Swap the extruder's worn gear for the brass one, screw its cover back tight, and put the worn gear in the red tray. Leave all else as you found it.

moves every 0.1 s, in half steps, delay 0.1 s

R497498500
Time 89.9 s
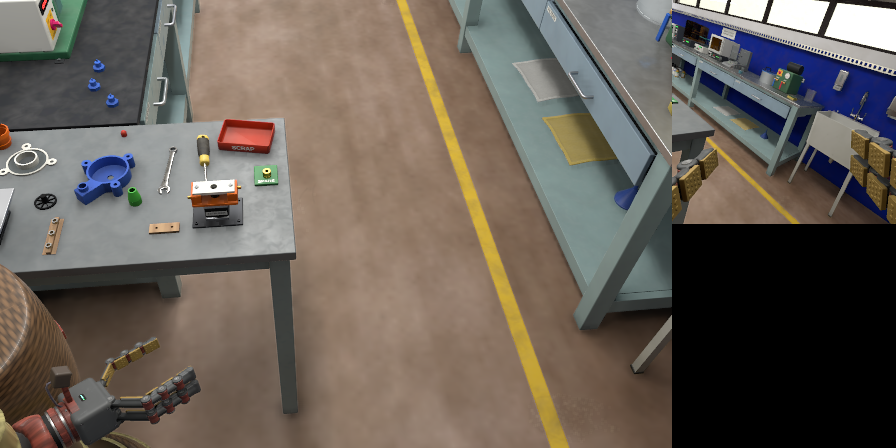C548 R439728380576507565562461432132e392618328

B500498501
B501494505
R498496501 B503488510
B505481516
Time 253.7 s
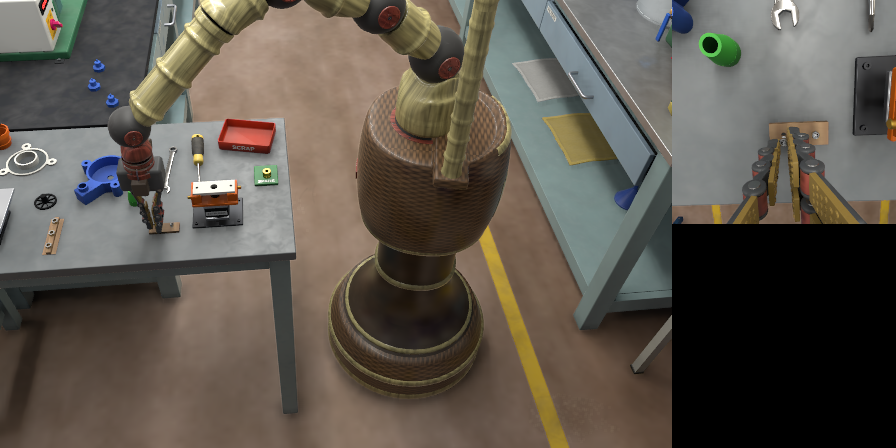C548 R402772493500600500599500512008e480636527

R501496504
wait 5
R501498502
R501500502
R503502500
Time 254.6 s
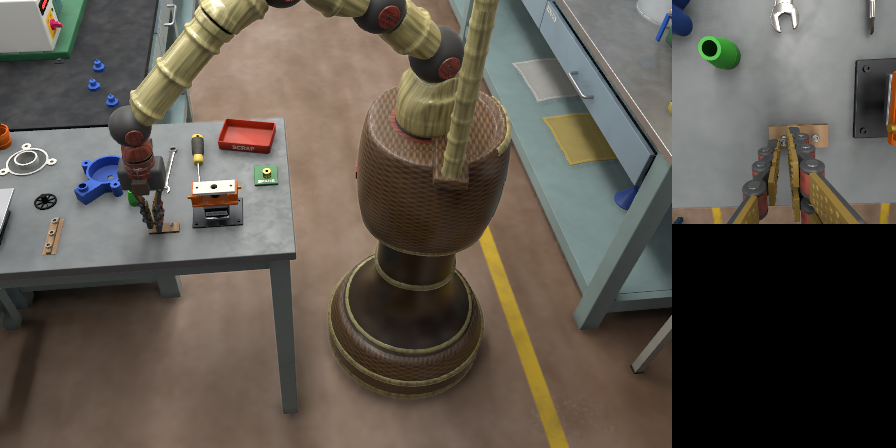C548 R402772494500600500599500512008e480636527

R503502500
hold
R501498502
hold
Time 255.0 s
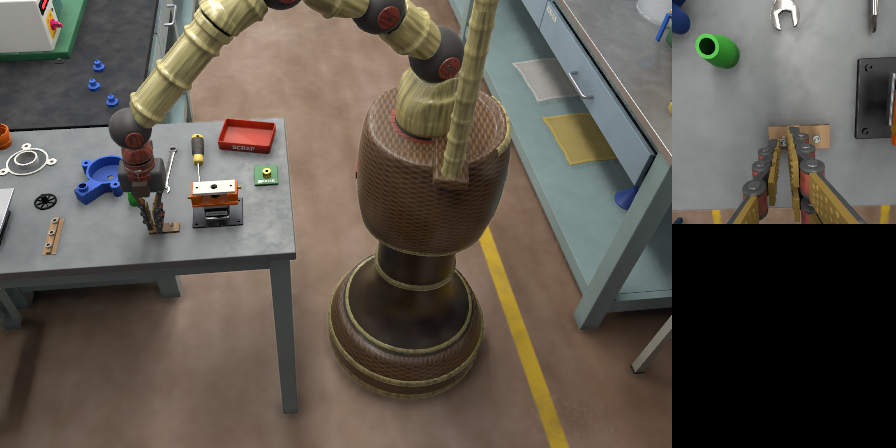C548 R402773493500600500599500512008e479637527

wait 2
R503498503
R503500503
R504502502
R504500502497502500510
R504498502497502500509
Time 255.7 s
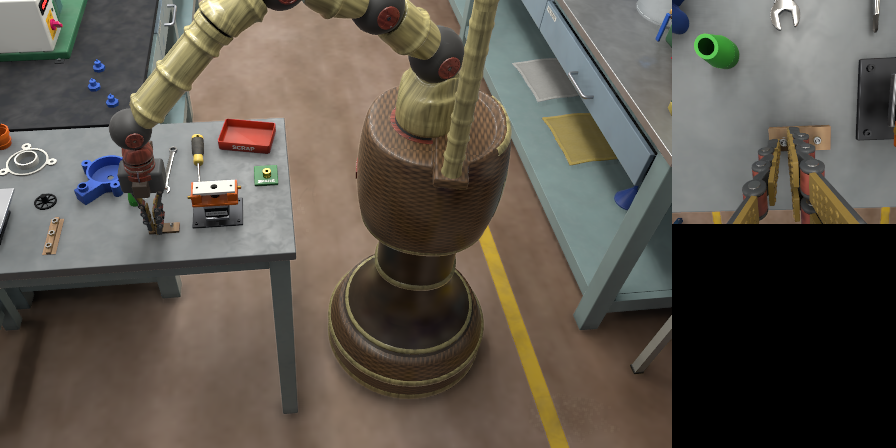C548 R402774494500600500599500512008e479637527

R503496503500500500500
R501496502
hold
hold
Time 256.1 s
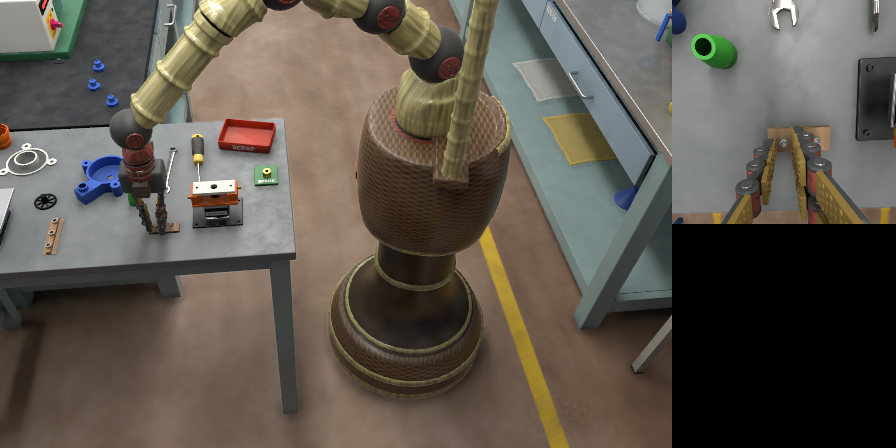C548 R402774494500600500599500512017e479637527

hold
hold
hold
hold
R504476502
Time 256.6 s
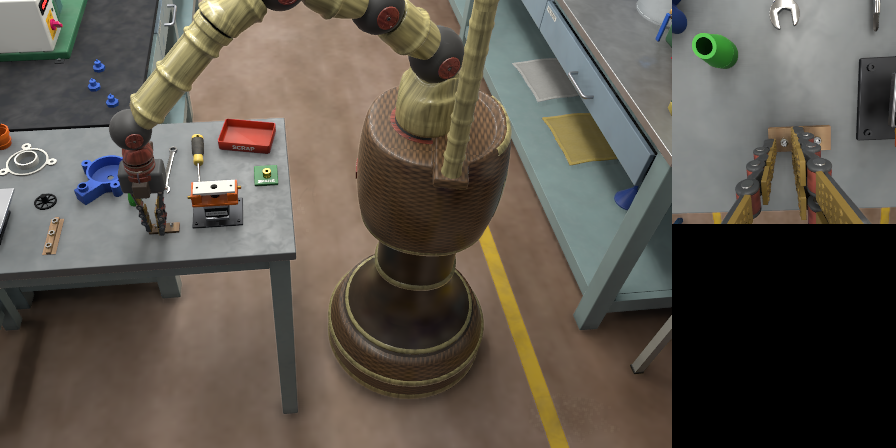C548 R402774494500600500599500512017e479638527

R504452502
R501422502
R505408503500502500500
R514398507500516500500
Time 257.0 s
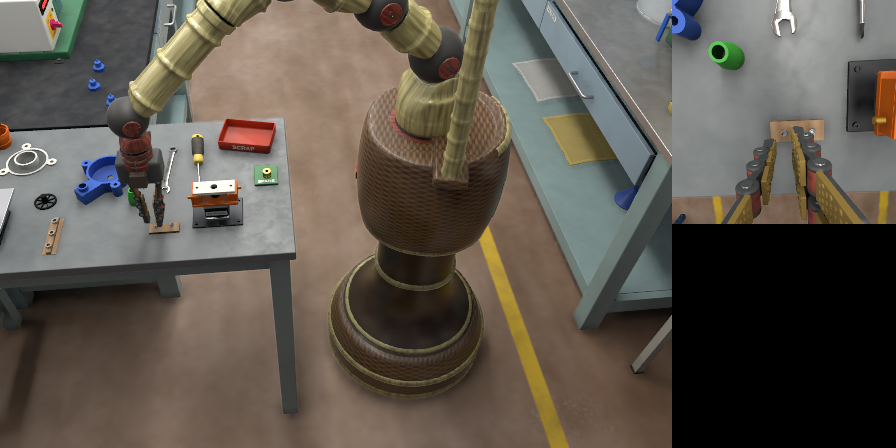C548 R402764493500600500599500512017e481633528

R529402512499534498539
R549418521499562498500
R567438530499588498500
R578458536499602498500
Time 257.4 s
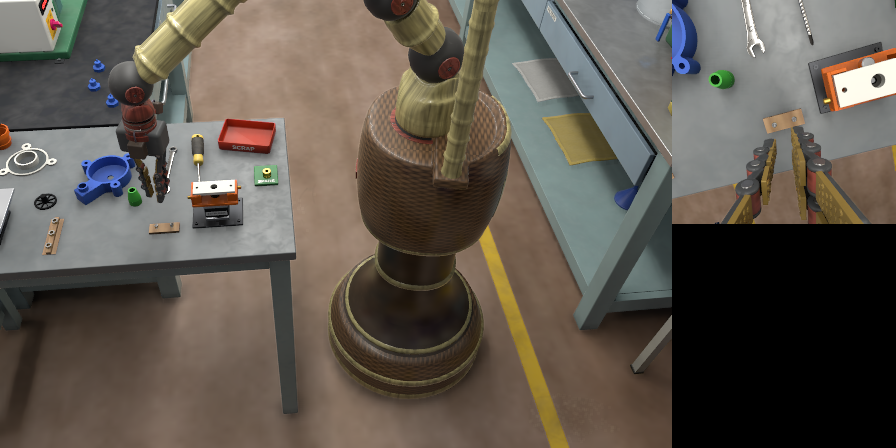C548 R408747496500600500598500482017e490621532

R581470537499606498500
R581480537497608497500
R579490535497606497500
R575506533497594497500
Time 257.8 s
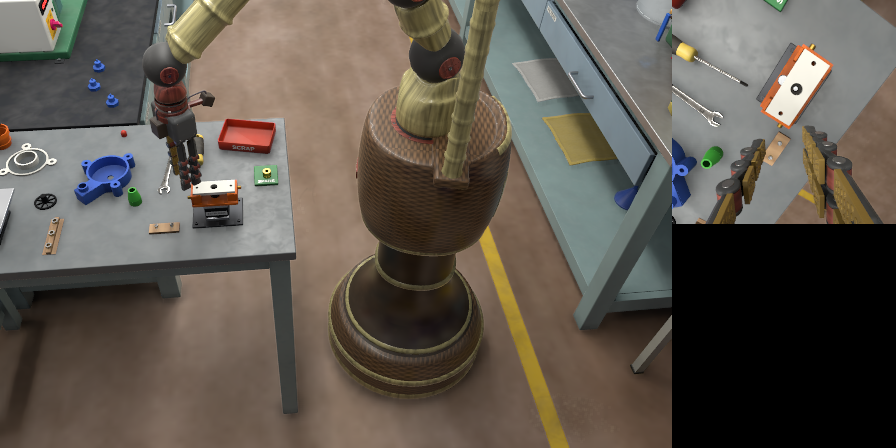C548 R424742503499600500560500420046e503610537

R566520528499578498500
R548526523500554497500
R530522514502534499500
R515512508502516499500
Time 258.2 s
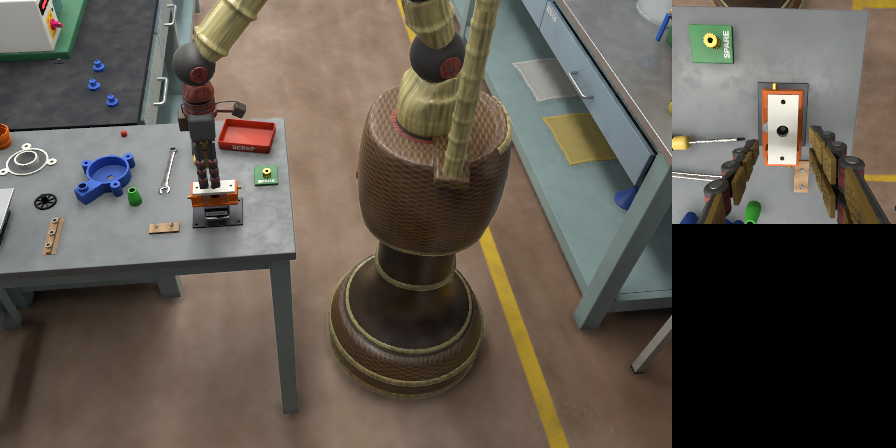C548 R435745508500600500516500401056e510606540

R508504504
hold
hold
hold
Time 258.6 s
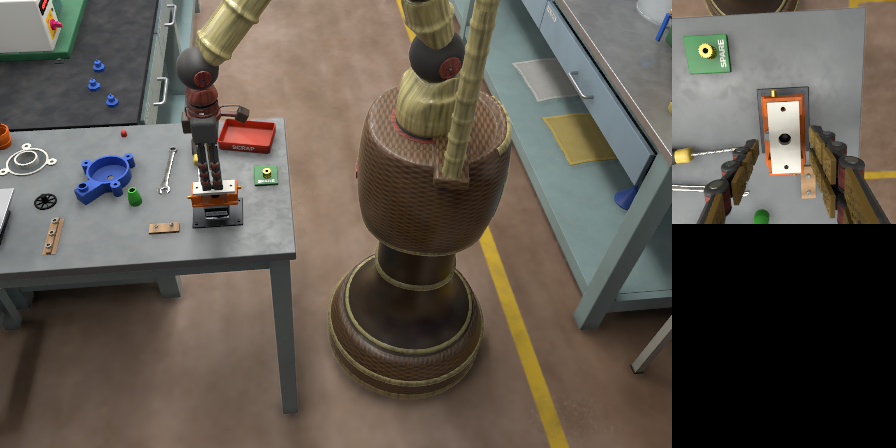C548 R436747509500600501512501401056e510606540

R501504502497498500500
R500516500
R500526500
R500528500500498500500
R501524502
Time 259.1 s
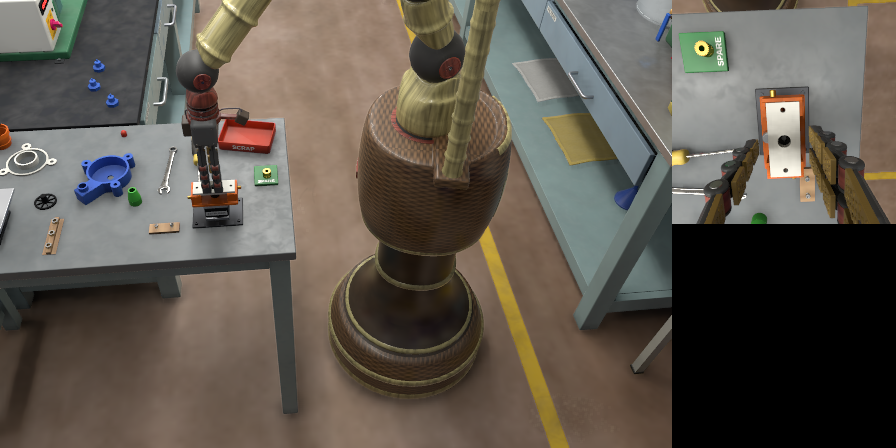C548 R436750509500600500513499401056e508608540

R503516503
hold
hold
R503496500
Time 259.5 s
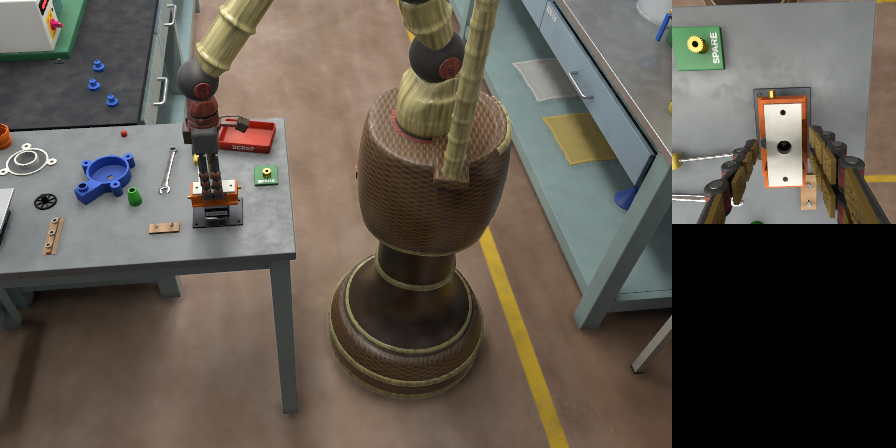C548 R436754509500600500513500401056e505609539

R503496500498500501478
hold
hold
hold
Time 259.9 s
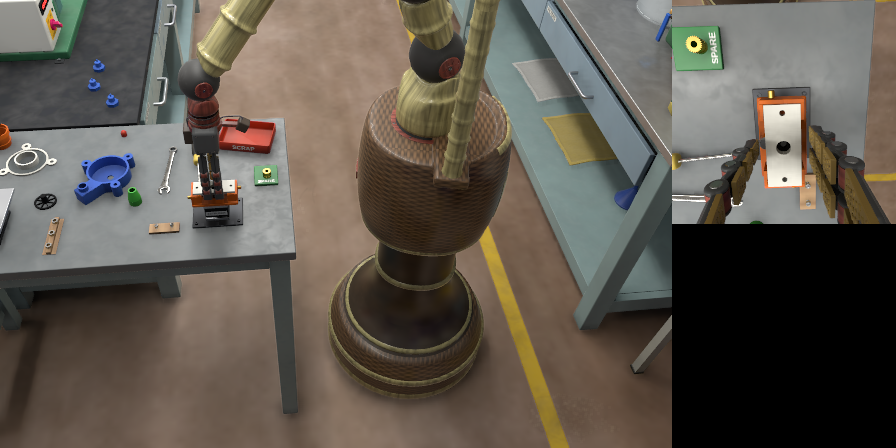C548 R436754509500600499513499401056e506609539

hold
hold
hold
hold
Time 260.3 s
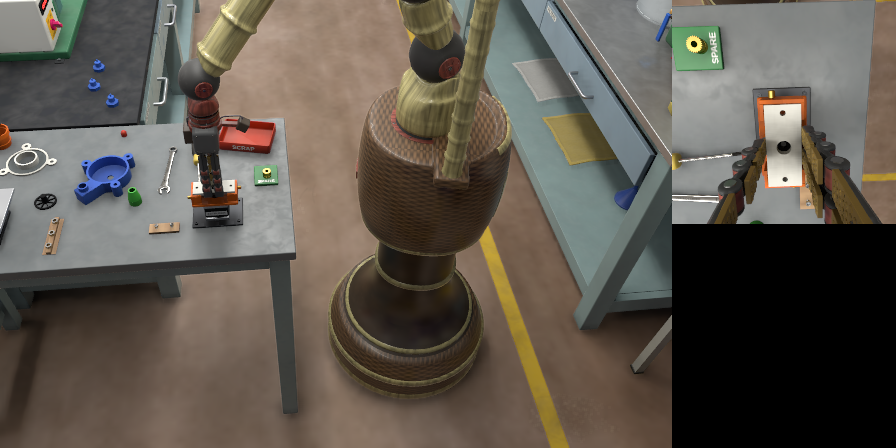C548 R436754509500600499513499401039e506609539

hold
R501496502500500500494
hold
hold
hold
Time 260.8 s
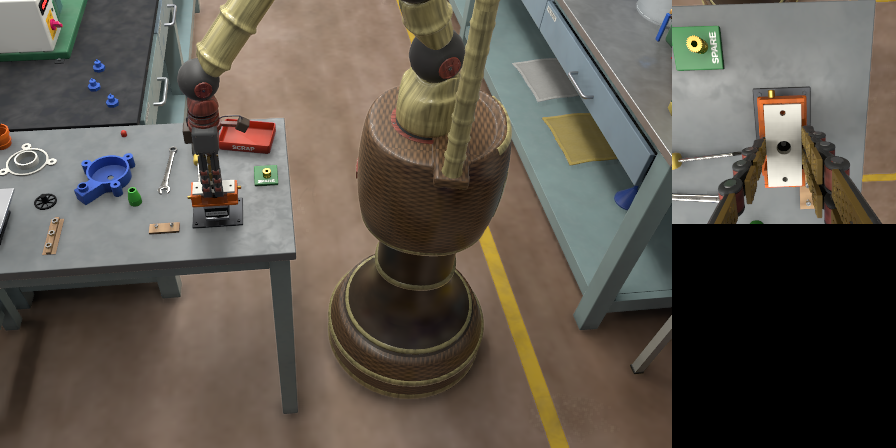C548 R436754509500600499513499401038e506609539

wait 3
R504488502
R503478500
R504468492
R505466475
R508476441
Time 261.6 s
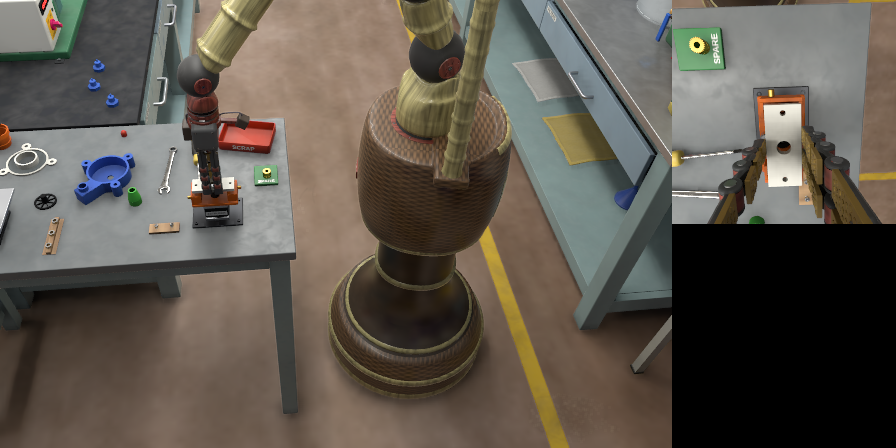C548 R436751508500600499513499401038e507608539

R510492410
R511518399
R510538410
R506564445
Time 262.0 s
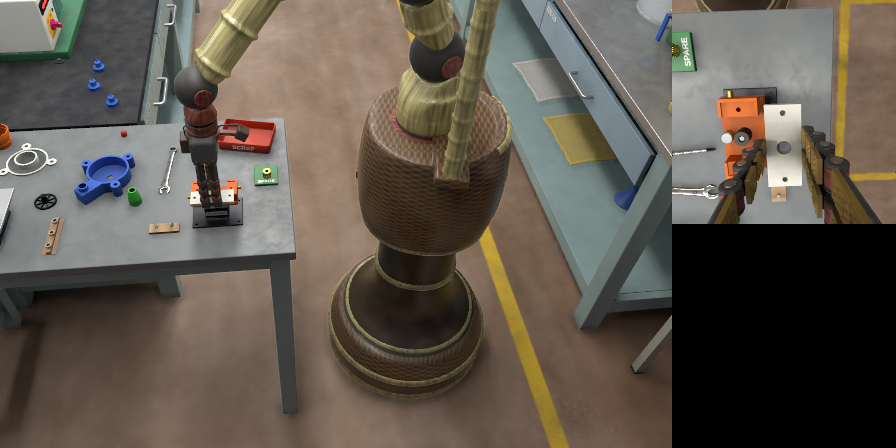C548 R437750493500600500513500401038e508610532

R502578477
R503590500
R501586504
R503564503
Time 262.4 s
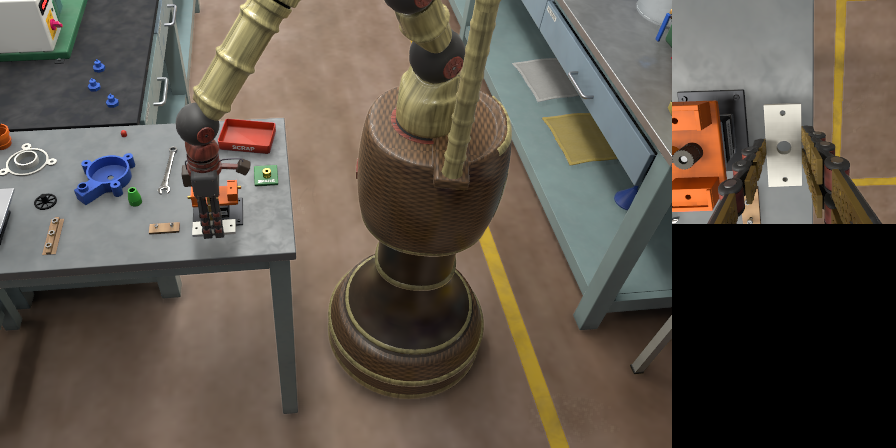C548 R438765485500600500513500401038e501618525

R503536500
R503514500
R503506503500500500513
hold
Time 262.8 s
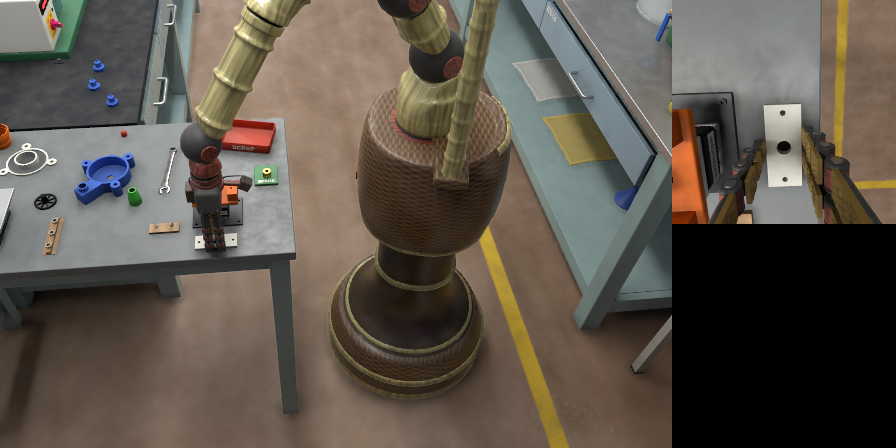C548 R438775485500600500513500401038e497623522

hold
R503498503
hold
hold
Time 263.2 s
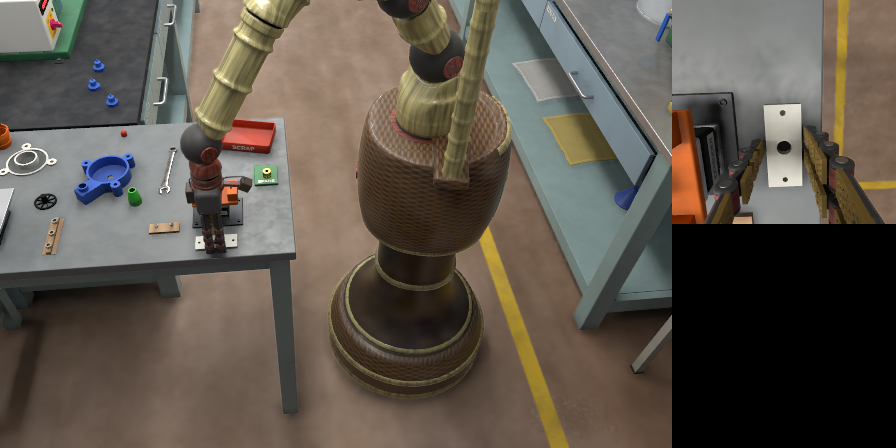C548 R438776485500600500513500401048e496624522

hold
hold
R503474500
R503448500498506501475
R501416502498532501500
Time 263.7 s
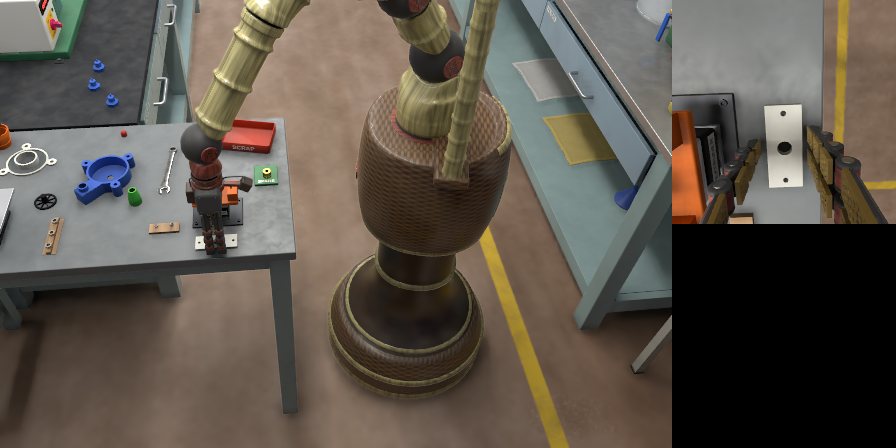C548 R438775485500600500513500401051e497623522

R505400506499560498500
R500394513499588498500
R501404526500604497500
R500432550500612497500
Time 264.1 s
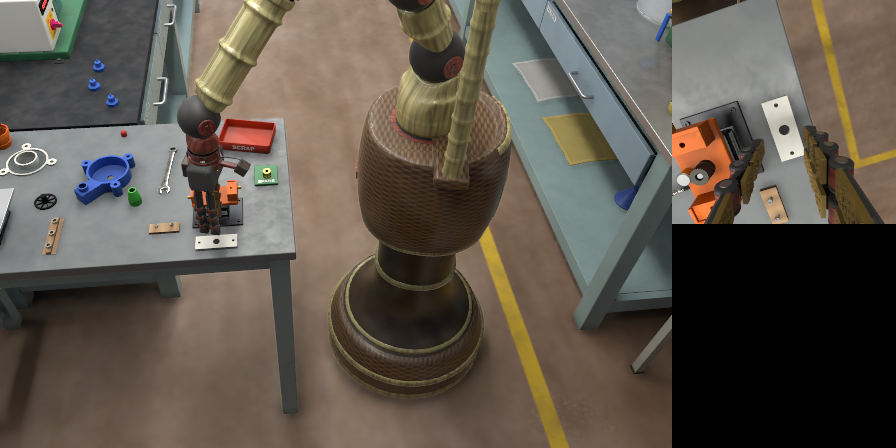C548 R438757486499600499477499403040e505614528

R497458571499614498500
R495484588499614498500
R494496589499606498500
R497510571499582498500
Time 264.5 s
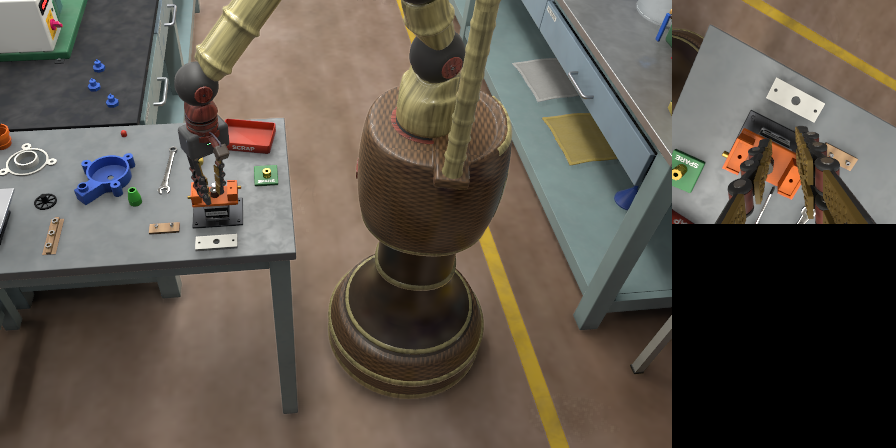C548 R437747498499600500415499447026e509608536

R499514545500554500500
R502510521500526500500
hold
hold
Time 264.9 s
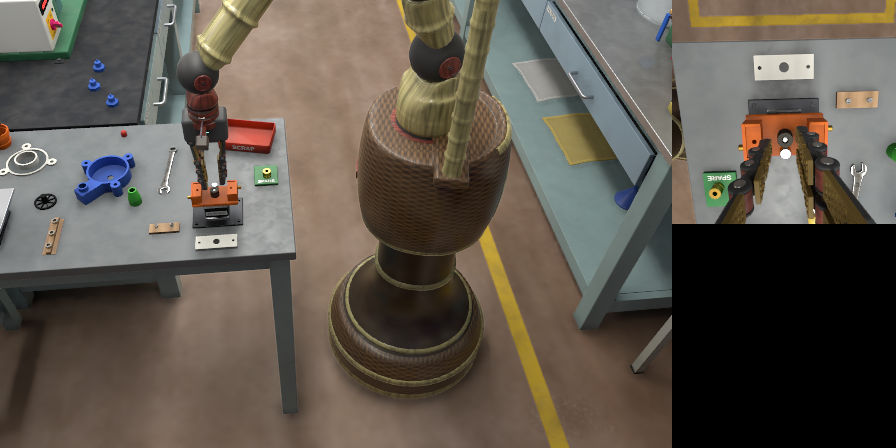C548 R436750508500600500401500487026e508608540

hold
R501506504
R500516506501500502500
R500526506
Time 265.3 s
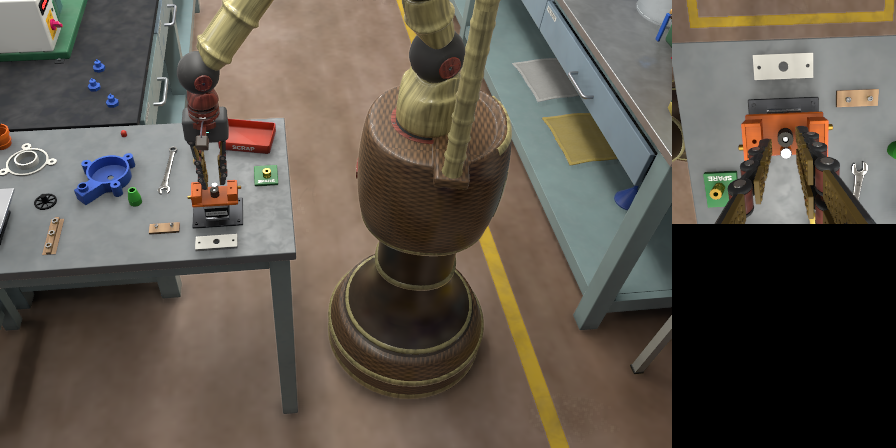C548 R436750509500600500401500487026e508608540

R498526501
R501526502
R501522502
R503516503
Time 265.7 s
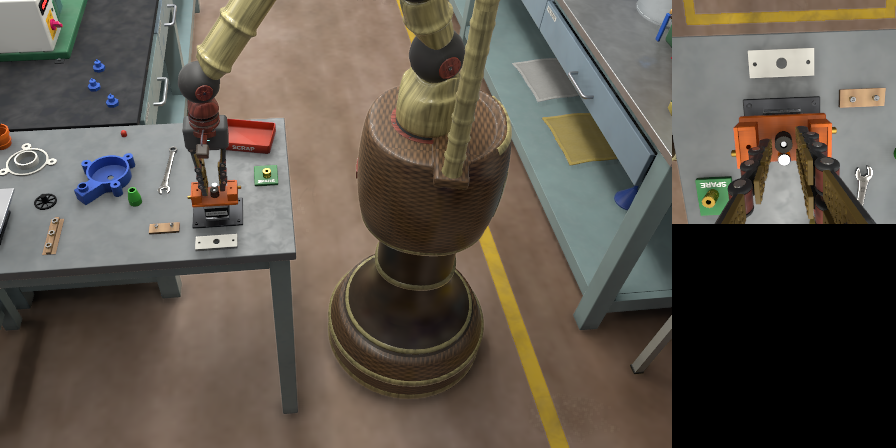C548 R436756509500600500401500487026e505611539

R503510503
hold
hold
hold
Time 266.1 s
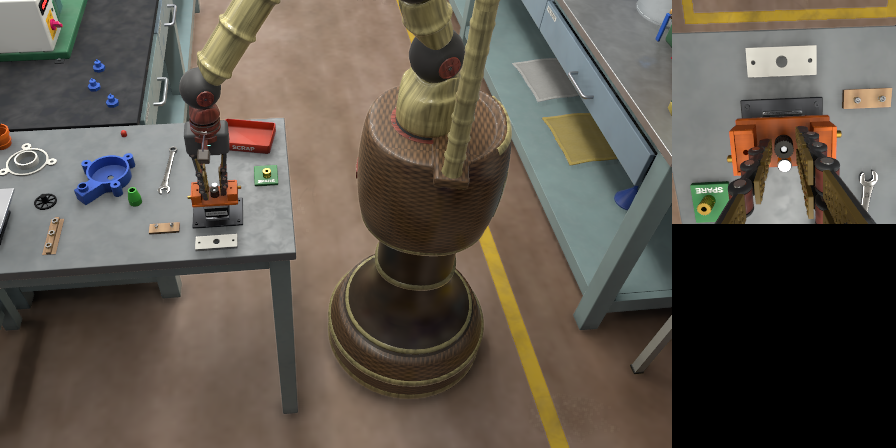C548 R436759509500600500401500487026e504612538

R503498500500500500473
hold
hold
R503496503
hold
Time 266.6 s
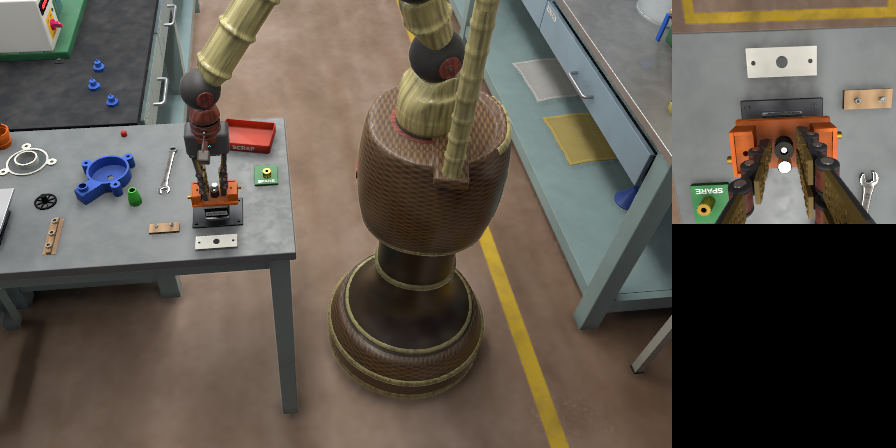C548 R436759509500600500401500487026e503612538

hold
hold
hold
hold
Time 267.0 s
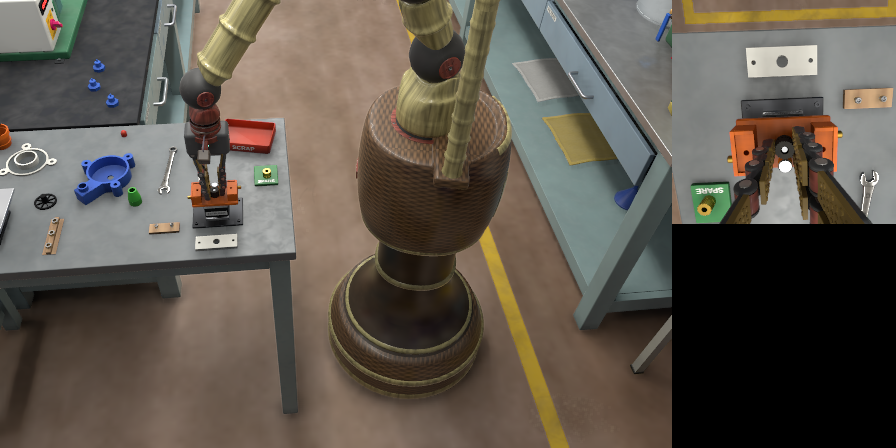C548 R436759509500600500401500487019e504612538

hold
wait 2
R501490502
R501484502
R501474502
